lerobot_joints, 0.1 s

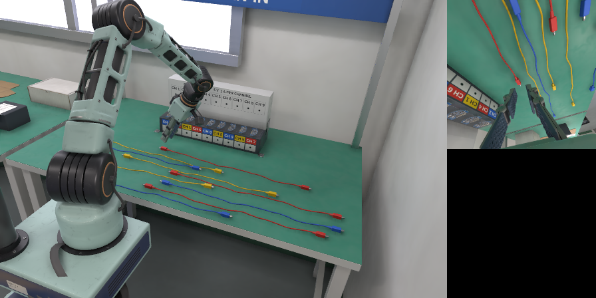R joints -16 39 -28 97 56 61 -121, 572 98 81, 9 48 -87, -98 17 0, 26. Torso joints 291. Base. Camera -407 -434 674, 82 26 -50, 34 -94 6
{"j1.pos": -16.3, "j2.pos": 39.1, "j3.pos": -28.0, "j4.pos": 96.7, "j5.pos": 56.1, "j6.pos": 60.7, "j7.pos": -120.5, "grip.pos": 19, "t1.pos": 290.8, "forward.pos": 0.0, "left.pos": 0.0, "turn_left.pos": 0.0}

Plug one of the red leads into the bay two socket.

{"j1.pos": -15.6, "j2.pos": 41.0, "j3.pos": -26.8, "j4.pos": 94.4, "j5.pos": 56.7, "j6.pos": 61.2, "j7.pos": -121.6, "grip.pos": 19, "t1.pos": 290.8, "forward.pos": -0.2, "left.pos": 0.0, "turn_left.pos": 0.0}
